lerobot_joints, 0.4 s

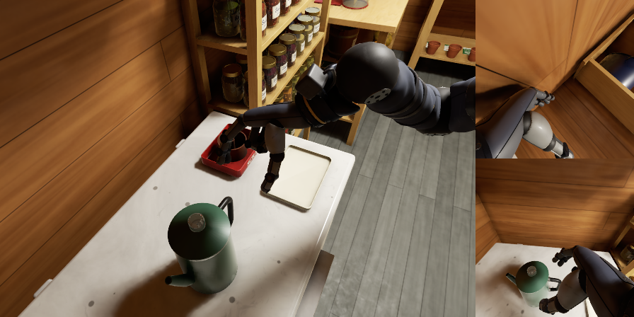R joints 28 33 -34 132 26 -87 79, 486 -88 292, 14 52 -84, 97 -25 0, 75, tips 15 2 124, 24 92 125, 6 92 125, -10 40 66, -21 39 60. L joints -24 21 28 132 70 -13 47, 455 344 410, 76 -63 12, -59 -76 -26, 96, tips 15 12 123, 21 -106 124, 4 -106 125, -13 -107 122, -28 -104 102. Torso joints 864. Camera 335 173 649, 36 -58 -74, -88 -47 -6
{"right_j1.pos": 28.5, "right_j2.pos": 32.6, "right_j3.pos": -33.7, "right_j4.pos": 132.2, "right_j5.pos": 26.0, "right_j6.pos": -87.3, "right_j7.pos": 78.6, "right_grip.pos": 78, "right_thumb_x.pos": 14.8, "right_thumb_y.pos": 1.8, "right_thumb_z.pos": 124.5, "right_index_x.pos": 23.9, "right_index_y.pos": 91.9, "right_index_z.pos": 125.2, "right_middle_x.pos": 6.3, "right_middle_y.pos": 91.9, "right_middle_z.pos": 125.3, "right_ring_x.pos": -9.9, "right_ring_y.pos": 40.0, "right_ring_z.pos": 65.9, "right_little_x.pos": -21.1, "right_little_y.pos": 39.4, "right_little_z.pos": 59.5, "left_j1.pos": -23.5, "left_j2.pos": 20.6, "left_j3.pos": 28.3, "left_j4.pos": 132.3, "left_j5.pos": 70.1, "left_j6.pos": -13.4, "left_j7.pos": 46.5, "left_grip.pos": 100, "left_thumb_x.pos": 15.0, "left_thumb_y.pos": 12.0, "left_thumb_z.pos": 123.1, "left_index_x.pos": 21.1, "left_index_y.pos": -105.6, "left_index_z.pos": 124.2, "left_middle_x.pos": 4.0, "left_middle_y.pos": -106.2, "left_middle_z.pos": 125.3, "left_ring_x.pos": -12.6, "left_ring_y.pos": -106.9, "left_ring_z.pos": 121.5, "left_little_x.pos": -28.1, "left_little_y.pos": -104.4, "left_little_z.pos": 102.2, "t1.pos": 864.2}

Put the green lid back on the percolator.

{"done": true}
